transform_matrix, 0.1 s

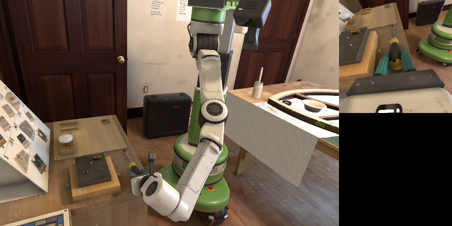R 782 -77 22, -64 -64 -42, -71 70 0, 32. Base. Camera 1368 222 592, -85 -29 -43, -36 93 8
matrix: -0.294 -0.711 -0.638 0.782 -0.300 0.703 -0.645 -0.077 0.907 0.002 -0.420 0.022; gripper: 0.032
base: 0.000 0.000 0.000

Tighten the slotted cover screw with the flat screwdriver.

matrix: -0.298 -0.708 -0.640 0.783 -0.301 0.706 -0.641 -0.077 0.906 0.001 -0.424 0.016; gripper: 0.000
